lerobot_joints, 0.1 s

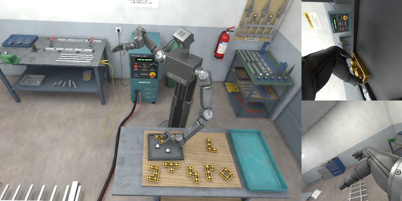R joints 37 113 -2 139 -130 68 -26, 441 -359 671, 94 24 -24, 28 -95 13, 81, tips 13 -10 103, 18 89 104, 3 90 105, -11 90 102, -24 88 86. L joints 28 33 -46 63 -70 68 14, 482 135 42, 49 -59 -64, 77 64 0, 47, tips 12 2 104, 12 -80 105, 5 -36 59, -9 -33 52, -18 -33 47. Torso joints 917. Base. Camera 1307 575 1446, -57 -40 -71, -61 79 4
{"right_j1.pos": 36.5, "right_j2.pos": 112.8, "right_j3.pos": -1.6, "right_j4.pos": 138.9, "right_j5.pos": -129.9, "right_j6.pos": 67.8, "right_j7.pos": -25.9, "right_grip.pos": 100, "right_thumb_x.pos": 12.5, "right_thumb_y.pos": -10.4, "right_thumb_z.pos": 103.3, "right_index_x.pos": 17.8, "right_index_y.pos": 89.0, "right_index_z.pos": 104.3, "right_middle_x.pos": 3.3, "right_middle_y.pos": 89.6, "right_middle_z.pos": 105.3, "right_ring_x.pos": -10.6, "right_ring_y.pos": 89.9, "right_ring_z.pos": 102.2, "right_little_x.pos": -23.6, "right_little_y.pos": 87.9, "right_little_z.pos": 85.8, "left_j1.pos": 28.2, "left_j2.pos": 32.6, "left_j3.pos": -46.3, "left_j4.pos": 62.6, "left_j5.pos": -70.1, "left_j6.pos": 68.2, "left_j7.pos": 14.3, "left_grip.pos": 59, "left_thumb_x.pos": 12.1, "left_thumb_y.pos": 1.8, "left_thumb_z.pos": 104.4, "left_index_x.pos": 12.1, "left_index_y.pos": -80.3, "left_index_z.pos": 105.1, "left_middle_x.pos": 5.0, "left_middle_y.pos": -36.2, "left_middle_z.pos": 59.2, "left_ring_x.pos": -8.6, "left_ring_y.pos": -33.3, "left_ring_z.pos": 52.1, "left_little_x.pos": -18.1, "left_little_y.pos": -33.4, "left_little_z.pos": 47.0, "t1.pos": 916.9, "forward.pos": 0.0, "left.pos": 0.0, "turn_left.pos": 0.0}

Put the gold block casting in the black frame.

{"right_j1.pos": 36.6, "right_j2.pos": 112.8, "right_j3.pos": -1.6, "right_j4.pos": 139.0, "right_j5.pos": -129.9, "right_j6.pos": 67.8, "right_j7.pos": -25.9, "right_grip.pos": 100, "right_thumb_x.pos": 12.5, "right_thumb_y.pos": -10.3, "right_thumb_z.pos": 103.3, "right_index_x.pos": 17.8, "right_index_y.pos": 89.0, "right_index_z.pos": 104.3, "right_middle_x.pos": 3.3, "right_middle_y.pos": 89.6, "right_middle_z.pos": 105.3, "right_ring_x.pos": -10.6, "right_ring_y.pos": 89.9, "right_ring_z.pos": 102.2, "right_little_x.pos": -23.6, "right_little_y.pos": 87.8, "right_little_z.pos": 85.8, "left_j1.pos": 28.1, "left_j2.pos": 34.1, "left_j3.pos": -46.2, "left_j4.pos": 65.8, "left_j5.pos": -70.1, "left_j6.pos": 67.9, "left_j7.pos": 16.5, "left_grip.pos": 59, "left_thumb_x.pos": 12.1, "left_thumb_y.pos": 2.8, "left_thumb_z.pos": 104.4, "left_index_x.pos": 12.1, "left_index_y.pos": -81.0, "left_index_z.pos": 105.0, "left_middle_x.pos": 5.0, "left_middle_y.pos": -36.1, "left_middle_z.pos": 61.9, "left_ring_x.pos": -8.6, "left_ring_y.pos": -34.2, "left_ring_z.pos": 54.3, "left_little_x.pos": -18.5, "left_little_y.pos": -34.1, "left_little_z.pos": 47.3, "t1.pos": 916.9, "forward.pos": -0.2, "left.pos": 0.1, "turn_left.pos": 0.0}
